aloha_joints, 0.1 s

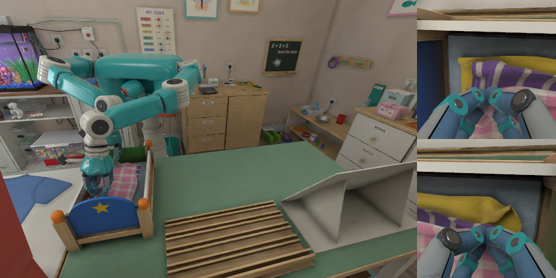R joints 103 11 -95 70 -89 73 105, 501 33 105, 24 -8 -97, -88 41 -25, 5, tips 0 -6 123, 3 0 123, 0 12 120, -10 0 124. L joints 87 22 -75 45 -97 71 -74, 660 92 110, 26 -7 -96, -41 -91 -5, 5, tips 0 6 123, 2 0 123, 0 -12 121, -12 0 123. Torso joints 389. Base. Camera 1035 460 546, -86 -9 -50, -12 99 3
[1.522, 0.389, -1.308, 0.784, -1.693, 1.239, -1.293, 0.04, 0.000, 0.006, 0.123, 0.002, 0.000, 0.123, 0.000, -0.012, 0.121, -0.012, 0.000, 0.123, 1.802, 0.194, -1.665, 1.224, -1.555, 1.275, 1.832, 0.04, 0.000, -0.006, 0.123, 0.003, 0.000, 0.123, 0.000, 0.012, 0.120, -0.010, 0.000, 0.124, 0.389, 0.000, 0.000, 0.000]

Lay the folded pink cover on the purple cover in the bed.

[1.522, 0.386, -1.307, 0.779, -1.693, 1.238, -1.294, 0.00, 0.000, -0.015, 0.109, -0.025, 0.000, 0.100, 0.000, 0.009, 0.106, 0.016, 0.000, 0.103, 1.802, 0.196, -1.666, 1.227, -1.556, 1.274, 1.833, 0.00, 0.000, 0.015, 0.109, -0.024, 0.000, 0.100, 0.000, -0.009, 0.107, 0.019, 0.000, 0.102, 0.389, 0.000, 0.000, 0.000]
